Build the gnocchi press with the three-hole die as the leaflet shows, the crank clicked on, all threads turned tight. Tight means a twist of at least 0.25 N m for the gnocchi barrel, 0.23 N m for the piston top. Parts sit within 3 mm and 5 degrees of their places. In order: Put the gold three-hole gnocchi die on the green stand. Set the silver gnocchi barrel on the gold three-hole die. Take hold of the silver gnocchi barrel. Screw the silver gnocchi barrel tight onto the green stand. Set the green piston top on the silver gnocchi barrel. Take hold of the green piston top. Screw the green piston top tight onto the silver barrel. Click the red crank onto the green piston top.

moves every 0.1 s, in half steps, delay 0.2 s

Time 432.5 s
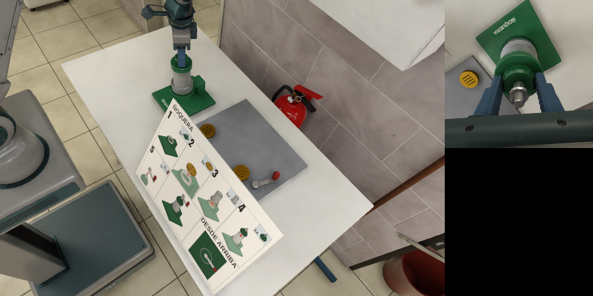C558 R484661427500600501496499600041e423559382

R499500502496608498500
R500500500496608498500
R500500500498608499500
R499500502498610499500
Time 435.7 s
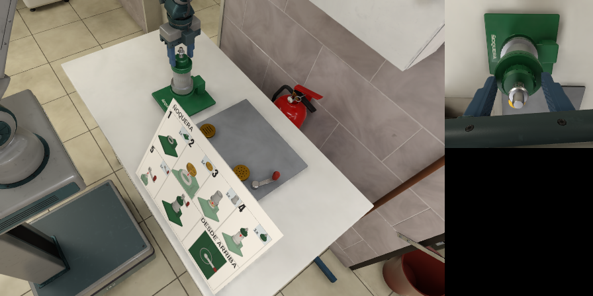C558 R484661427500600500567500574057e418560387

R498500499500390500500
R500500500500390500500
R501500498499392502500
R501500498499392502500
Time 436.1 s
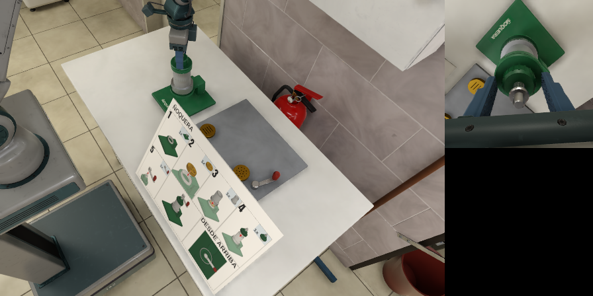C558 R484661427500600500495500600057e422559382

R500500500501392503500
R500500500502392501500
R501500498502392501500
R501500498500392500500
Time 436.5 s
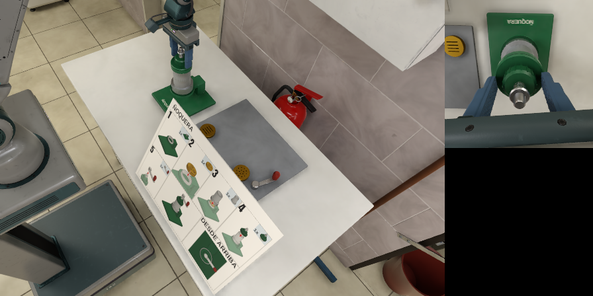C558 R484661426500600500426500567057e427559378

R500500500500392500500
R500500500502390501500
R500500500502390501500
R500500500500392500500
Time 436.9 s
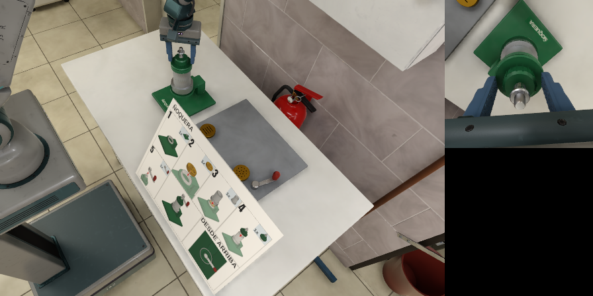C558 R484661426500600500400500495057e430559373

R500500500500392500500
R500500500499392502500
R500498500501392503500e517506484
R500498500502392501500
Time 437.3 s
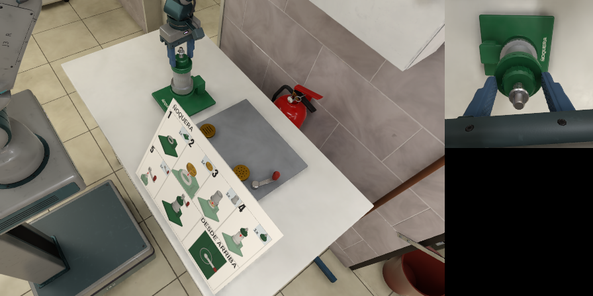C558 R484661426500600500433500426057e435560369

R499500502502392501500
R500500500502392501500
R500500500502394501500
R498500499500410500500
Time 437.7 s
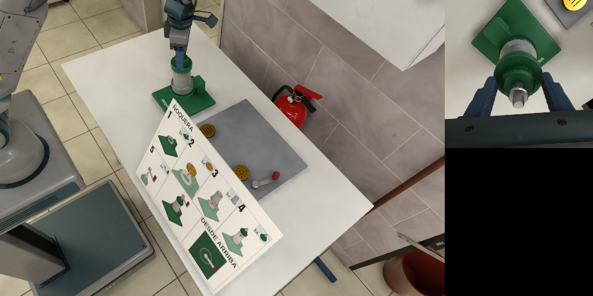C558 R484661426500600500505500400057e439561365

R498500499500434500500
R500500500502464501500
R500500500502486501500
hold
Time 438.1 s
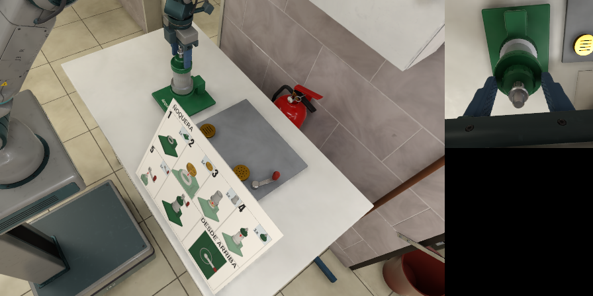C558 R484661426500600500564500423057e442563361

R499500502500500500460
R500500500500502500460
R500500500500502500460
R501500498500500500490
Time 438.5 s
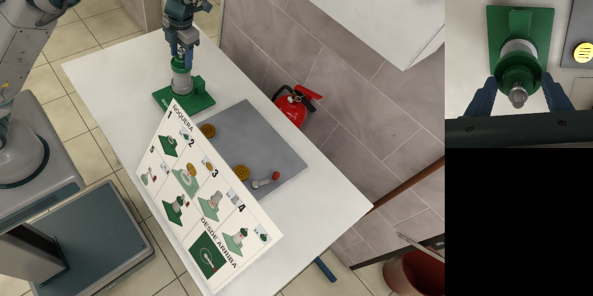C558 R484661426500600500569500428052e443563360

R501500498500504500490
R501500498500524500490
R501500498498550499500
R501500498498578499500
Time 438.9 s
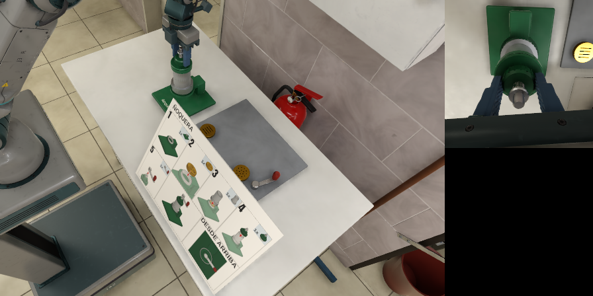C558 R484661426500600500568500427041e443563360

R501500498498598499500
R501500498498606499500
R501500498498608499500
R501500498498608499500
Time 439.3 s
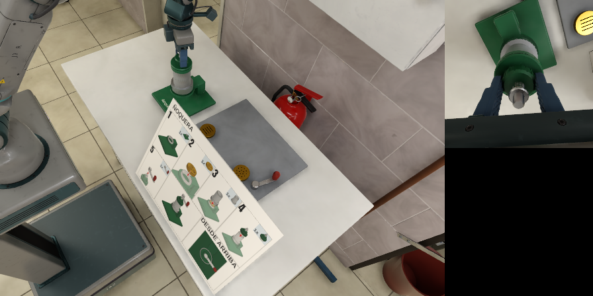C558 R484661426500600501523501403041e440561363

R501500498496608500500
R501500498496610500500
R501500498496610500500
R501500498497608501500
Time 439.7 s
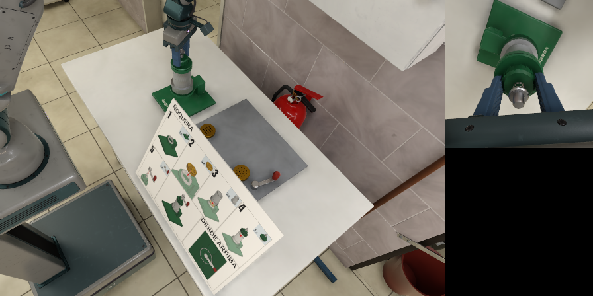C558 R484661426500600501448501414041e435560368

R501500498497608501500
R501500498497608501500
R501500498497608501500
R501500498497610501500
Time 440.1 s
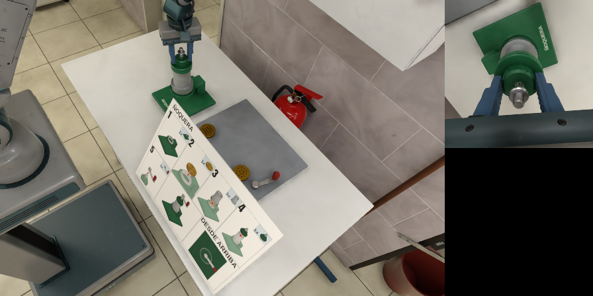C558 R484662426501600501401501486041e430559373

R501500498497610501500
R501500498499608502500
R501500498500608500500
R501500498500608500500
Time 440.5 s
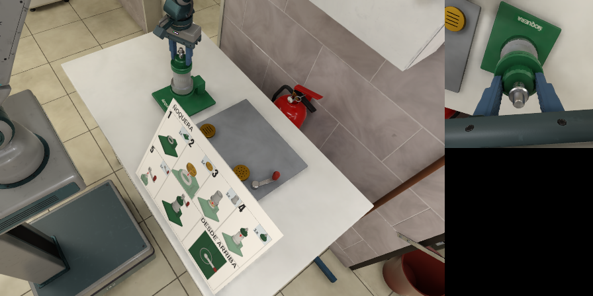C558 R484662427501600500415500552041e427559377

R501500498498608499500
R501500498498610499500
R501500498498610499500
R501500498498608499500
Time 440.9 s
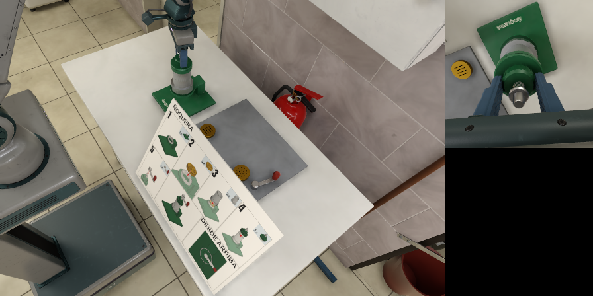C558 R484662427500600501486499599041e422559383

R501500498498608499500
R500500500498608499500
R500500500498608499500
R500500500496608498500
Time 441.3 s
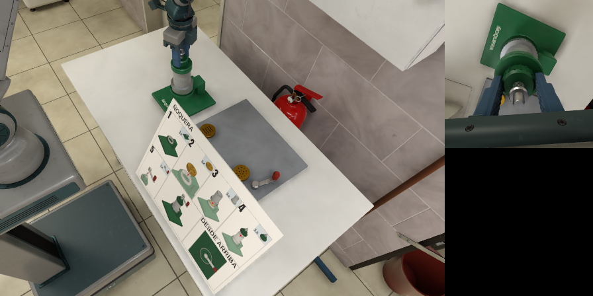C558 R484662427500600501552499585041e420560386

R500500500496608498500
R500498500498610499500
R500498500498610499500
R500498500499608497500
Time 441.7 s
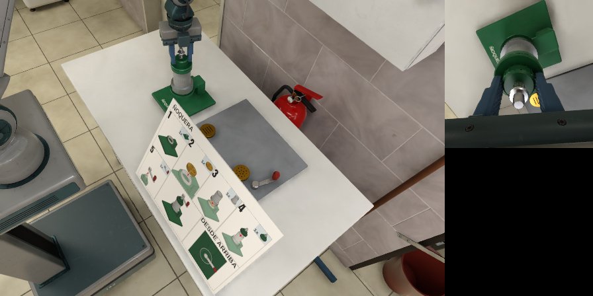C558 R484662427500600500597500524041e416562391

R500498500499604497500
R500498500499590497500
R501498498499568497500
R501498498499538497500
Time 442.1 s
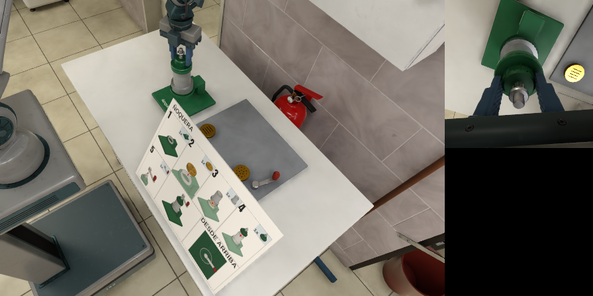C558 R484662427499600500586501449041e412564397

hold
hold
hold
hold
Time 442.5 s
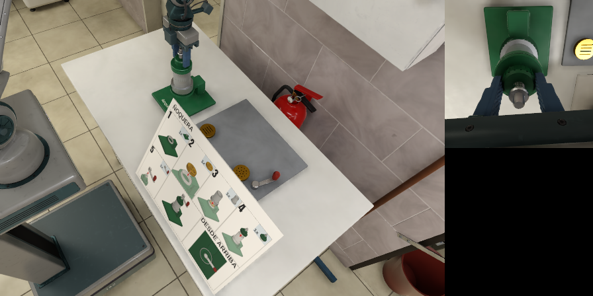C558 R484662427499600501565501424041e410566399

hold
R501496498
hold
hold
R501496498499500497516
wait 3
R500500500498486499500
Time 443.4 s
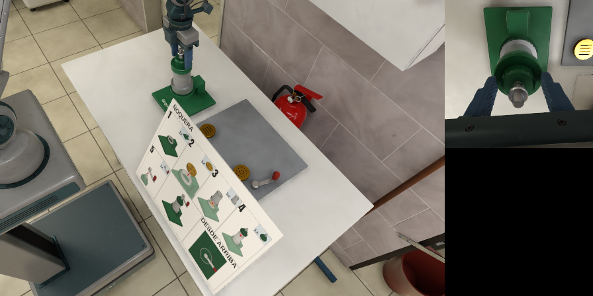C558 R484662427500600501565501424057e410565399

R500500500500464500500
R500500500499436502500
R500500500499410502500
R500500500499394502500
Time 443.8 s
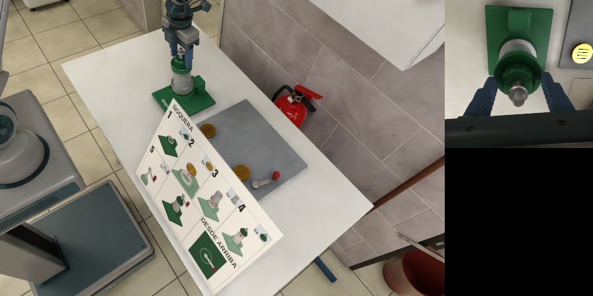C558 R484662427500600500573500432057e410565398

R501500498501390503500
R501500498502388501500
R500500500502388501500
R498500499499390502500
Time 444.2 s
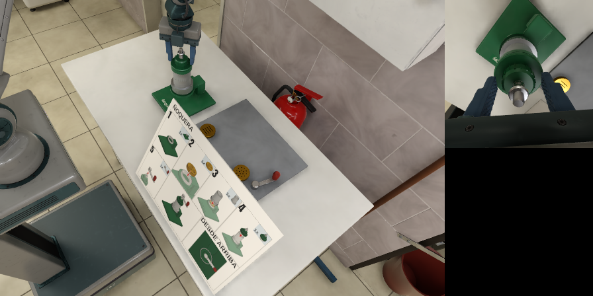C558 R484662426500600500600500496057e414562393

R500500500499390502500
R500502500501390503500
R500500500502390501500
R501500498502388501500
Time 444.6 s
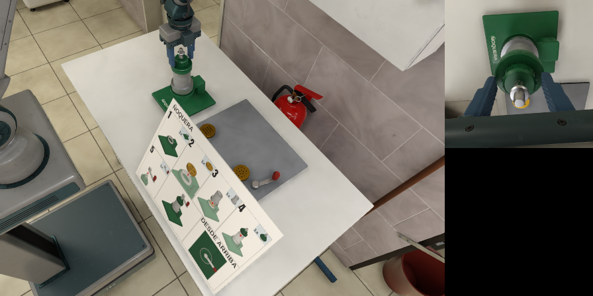C558 R484662426500600500565500576057e420560386

R500500500499388502500
R500500500499390502500
R500500500502390501500
R501500498502390501500
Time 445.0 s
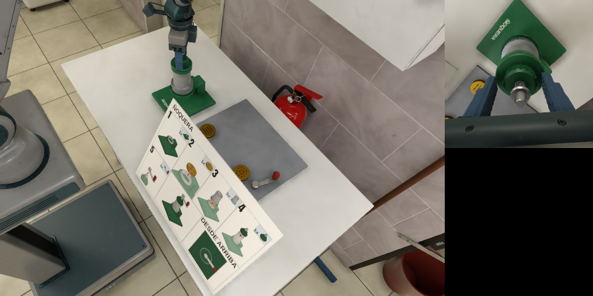C558 R484662426500600500500500600057e423559382

R501500498500390500500e514500485
R500500500500388500500
R499500502499388502500
R501498498501390503500
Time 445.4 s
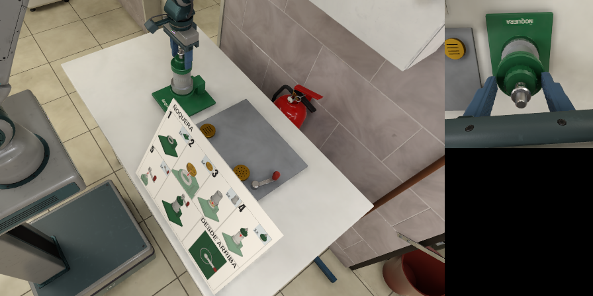C558 R484662426500600500428500570057e426559378

R501500498502390501500
R500500500502390501500
R500500500500388500500
R500500500500388500500
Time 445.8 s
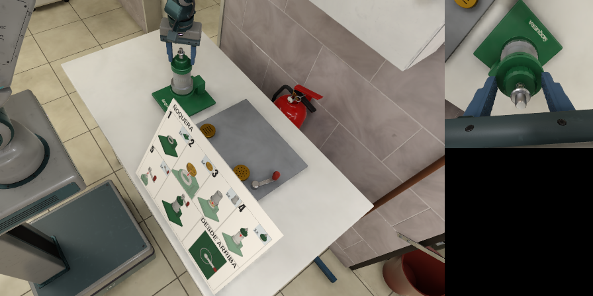C558 R484662426500600500400500497057e430559373

R500500500500390500500
R500500500502390501500
R500500500502390501500
R500500500502390501500
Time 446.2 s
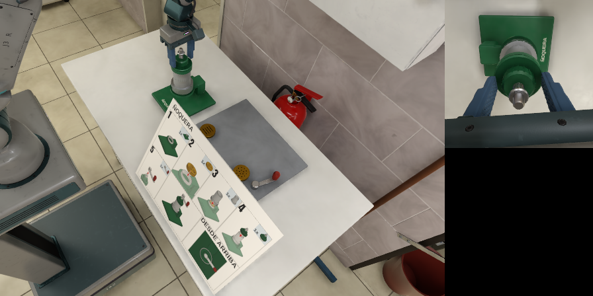C558 R484662426500600500433500426057e434560369

R498500499500388500500
R500500500500388500500
R500500500502390501500
R500500500502400501500
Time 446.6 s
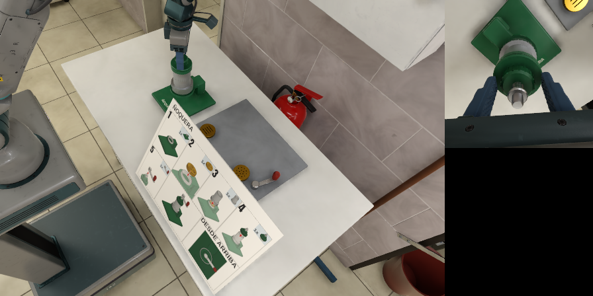C558 R484662426500600500507500400057e439561364

R500500500500420500500
R499500502500448500500
R499500502500476500500
hold
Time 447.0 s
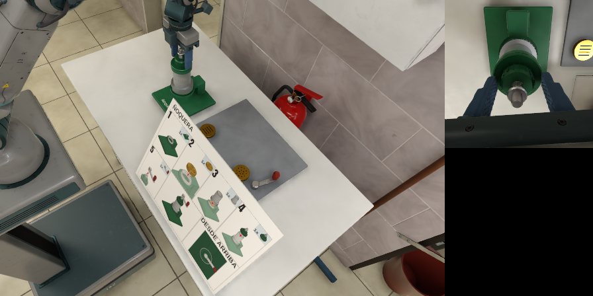C558 R484662426500600500570500429057e444564360

hold
R500500500500500500460
R500500500500500500460
R501500498500500500460
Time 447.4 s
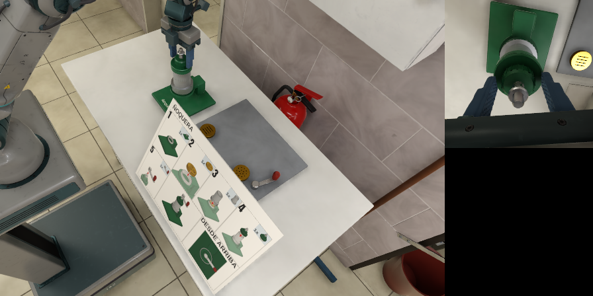C558 R484662426500600500577500437057e444564359

hold
R501500498500514500500
R501500498500536500500
R501500498500564500500
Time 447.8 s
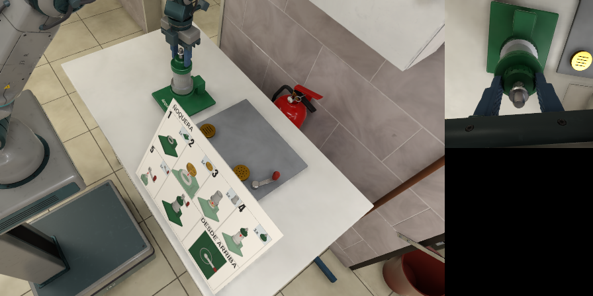C558 R484662426500600500577500436041e444564359

R501500498500590500500
R501500498500604500500
R501500498498608499500
R501500498498610499500
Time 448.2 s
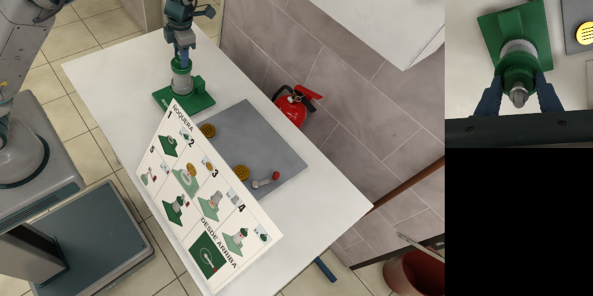C558 R484662426500600500536500407041e442563362

R501500498498610499500
R501500498498608499500
R501500498497608501500
R501500498497608501500
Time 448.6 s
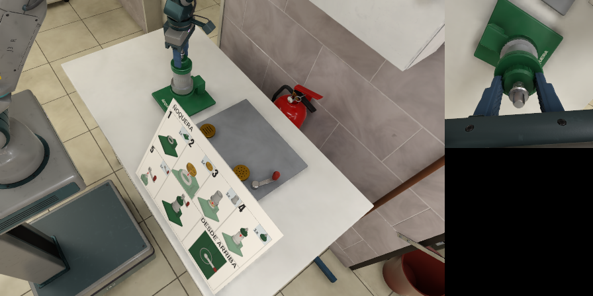C558 R484662426500600501460501409041e437561366

R501500498497610501500
R501500498497610501500
R501500498497608501500
R499500497497608501500
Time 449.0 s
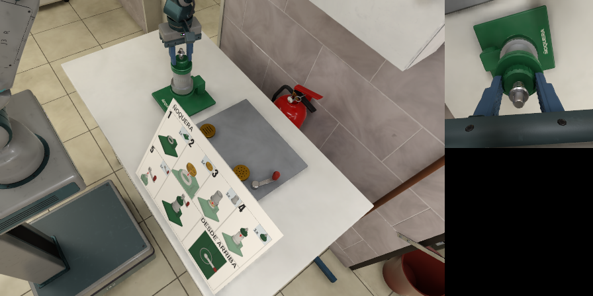C558 R484662427500600501407501464041e433559371

R499500497497608501500
R499500497497610501500
R499500497497610501500
R499500497497608501500
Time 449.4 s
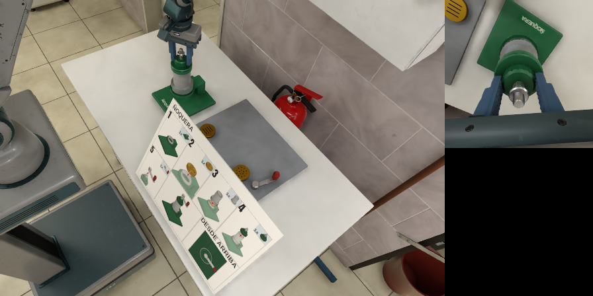C558 R484662427501600501408500540041e429559375

R499500497497608501500
R499500497497608501500
R499500497498608499500
R499500497498610499500
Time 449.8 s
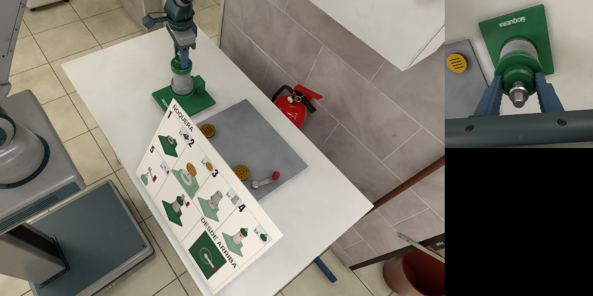C558 R484662427500600501464499593041e425559380

R499500497498610499500
R499500497498608499500
R499500497498608499500
R501500498498608499500
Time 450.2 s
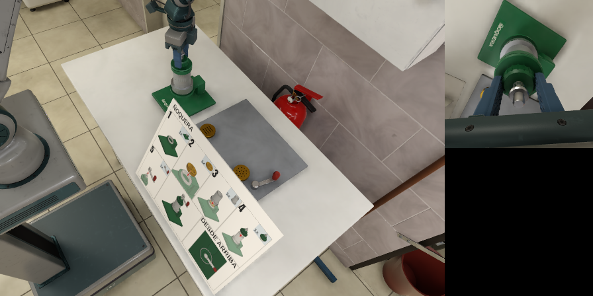C558 R484663427500600501541499591041e421560384

R501500498498608499500
R501500498498610499500
R501498498498610499500
R501498498498608499500
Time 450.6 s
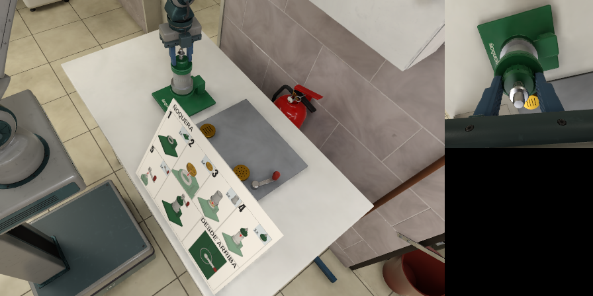C558 R484663427500600501593500536041e417561389

R500498500498608499500
R500498500498598499500
R500498500498580499500
R501498498498554499500
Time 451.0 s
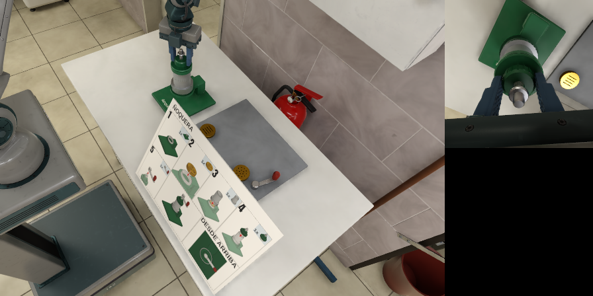C558 R484663427500600501592501460041e413563395

R501498498498528499500
hold
hold
R502498501500504500518
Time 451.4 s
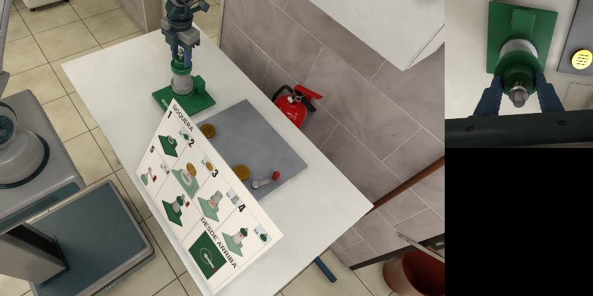C558 R484663427500600500576500435041e411565398

hold
R500500500500504500500
hold
R498498499
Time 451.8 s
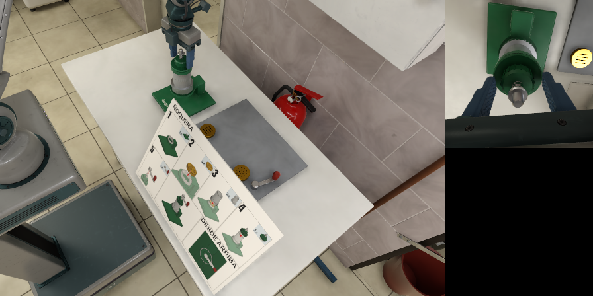C558 R484663427500600500575500434059e411565398

R500488500
R500472500500498500500
R504446495500492500500
R510424485500484500500
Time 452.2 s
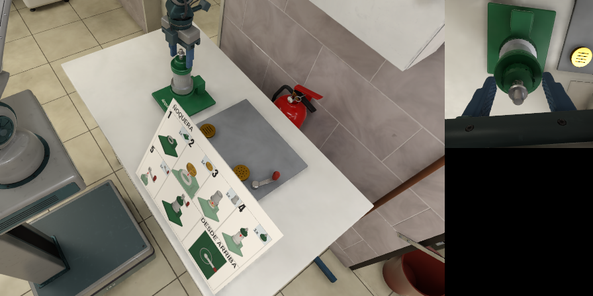C558 R484661427500600500575500433059e411565398

R525420461500478500500
R540432439500474500500
R554456424500474500500
R560480416500474500497
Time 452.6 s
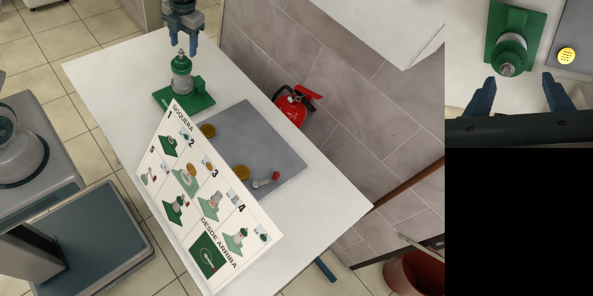C558 R487646421500600500582500443059e410560392

R560502411499474502500
R561514409499474502500
R560522411500474500500
R559530413500474500495
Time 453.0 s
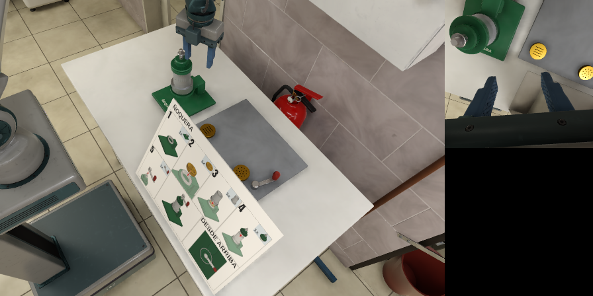C558 R499643403500600500592500460056e417558384

R558536415500474500500
R559542417500474500500
R559546417500474500500
R558548419500474500495
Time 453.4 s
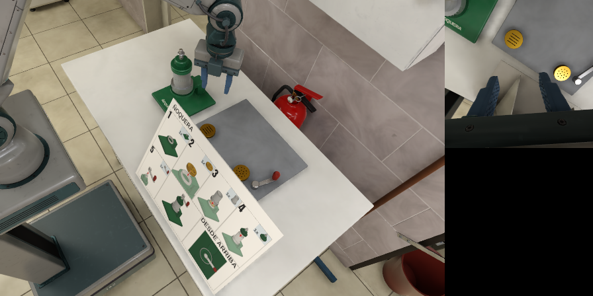C558 R512650385500600500598500478051e428561380

R557552423500474500500
R554556424500474500500
R553560426500474500500
R554562428501474498500
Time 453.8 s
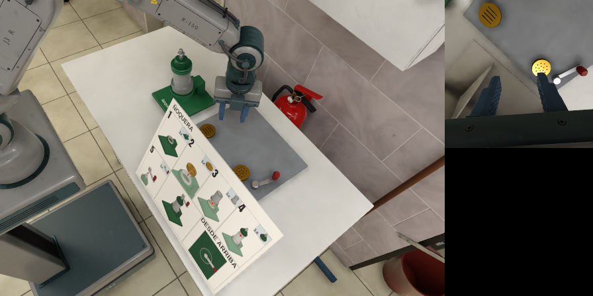C558 R524660369499600500600501497046e441567374

R552566432501474498500
R551570434500474500500
R551576440500474500500
R547580447500474500500
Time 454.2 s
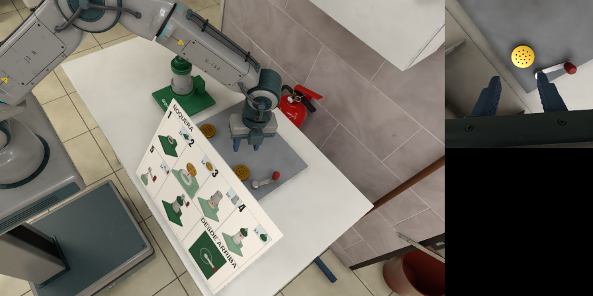C558 R535673354500600500599500516046e455577367

R539582459501474498500
R532578471501478498500
R519560487500486500500
R509540500500494500500
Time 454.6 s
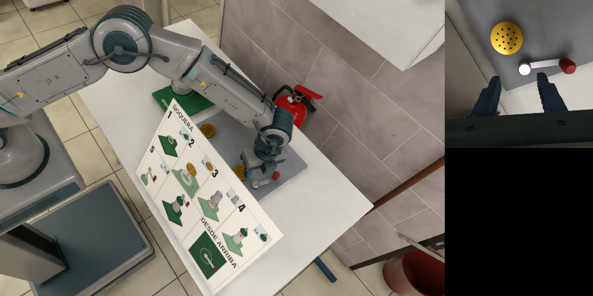C558 R545690343500600500594500534046e466591359

R503518504
hold
hold
hold
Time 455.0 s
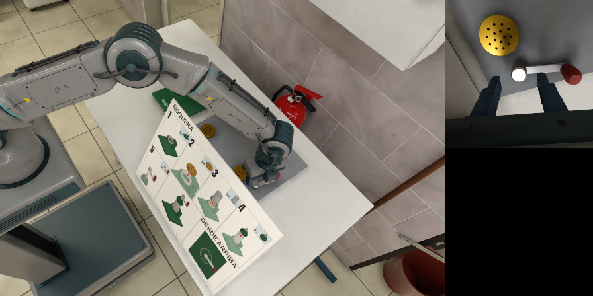C558 R547697343500600500592500538046e470598357

R499500502
hold
R499500502
R499502502
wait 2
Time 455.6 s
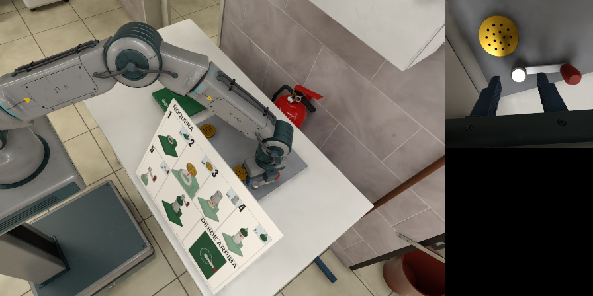C558 R547698343500600500592500538046e470598357

hold
R500506500
R500516500
R500528500
R500534500
